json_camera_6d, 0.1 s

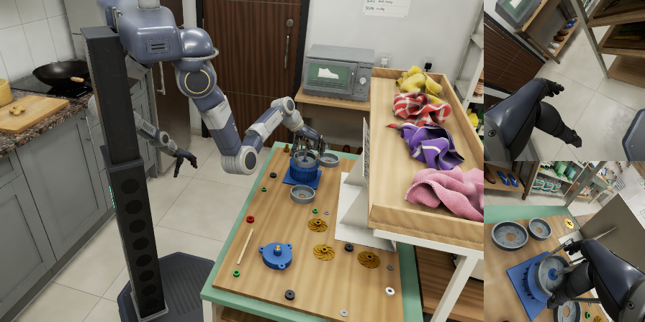R 257 -34 1415, 1 87 50, 98 -10 17, 96, tips 15 -13 123, 24 106 124, 6 106 125, -10 40 66, -21 39 60. L -270 45 1704, -2 85 53, -71 36 -60, 96, tips 15 12 123, 21 -106 124, 4 -106 125, -13 -107 122, -28 -104 102. Base. Camera 1655, 2 -85 -53
{"right": {"position": [0.257, -0.034, 1.415], "rotation": [-0.194, -0.489, 0.850, 0.981, -0.102, 0.165], "gripper": 0.096, "thumb": [0.015, -0.013, 0.123], "index": [0.024, 0.106, 0.124], "middle": [0.006, 0.106, 0.125], "ring": [-0.010, 0.040, 0.066], "little": [-0.021, 0.039, 0.060]}, "left": {"position": [-0.270, 0.045, 1.704], "rotation": [0.704, 0.386, -0.596, -0.710, 0.363, -0.604], "gripper": 0.096, "thumb": [0.015, 0.012, 0.123], "index": [0.021, -0.106, 0.124], "middle": [0.004, -0.106, 0.125], "ring": [-0.013, -0.107, 0.122], "little": [-0.028, -0.104, 0.102]}, "base": [0.000, 0.000, 0.000]}

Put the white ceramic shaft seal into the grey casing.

{"right": {"position": [0.258, -0.060, 1.398], "rotation": [-0.194, -0.489, 0.850, 0.981, -0.102, 0.165], "gripper": 0.096, "thumb": [0.015, -0.013, 0.123], "index": [0.024, 0.107, 0.124], "middle": [0.006, 0.106, 0.125], "ring": [-0.010, 0.040, 0.066], "little": [-0.021, 0.039, 0.060]}, "left": {"position": [-0.270, 0.045, 1.704], "rotation": [0.704, 0.387, -0.596, -0.710, 0.363, -0.604], "gripper": 0.096, "thumb": [0.015, 0.012, 0.123], "index": [0.021, -0.106, 0.124], "middle": [0.004, -0.106, 0.125], "ring": [-0.013, -0.107, 0.122], "little": [-0.028, -0.104, 0.102]}, "base": [0.000, 0.000, 0.000]}
